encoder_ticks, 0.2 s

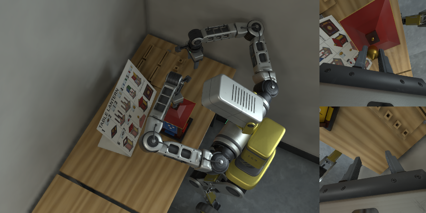R joints 114 47 -102 98 107 -93 -9, 451 -219 236, 0 0 -100, 86 -51 0, 60. L joints 111 26 -85 102 -68 100 139, 381 63 287, 0 1 -100, -87 49 1, 27. Torso joints 378. Base. Camera -67 761 1856, 28 -36 -89, -81 -59 -1
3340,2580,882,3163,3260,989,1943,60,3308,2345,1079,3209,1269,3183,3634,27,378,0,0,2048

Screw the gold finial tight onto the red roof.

3340,2579,882,3163,3260,989,1943,60,3300,2314,1076,3209,1261,3167,3642,0,378,0,0,2048
